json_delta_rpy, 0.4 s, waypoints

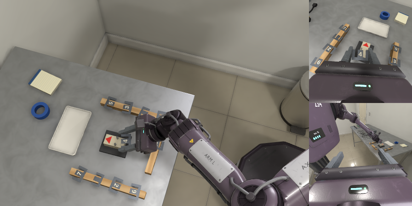R 340 -83 411, -27 94 -22, 96 29 5, 110. L 463 616 86, 44 66 -61, 83 -55 0, 47. Camera 130 712 1043, 36 -24 -90, -58 -81 -1

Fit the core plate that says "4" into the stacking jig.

{"right": {"position": {"x": -0.1, "y": 0.1, "z": 0.1}, "rotation": {"roll": 0.0, "pitch": -0.1, "yaw": 0.0}}, "left": {"position": {"x": 14.9, "y": 2.9, "z": -7.0}, "rotation": {"roll": 0.0, "pitch": -0.1, "yaw": -14.3}, "grip": 0.34}}
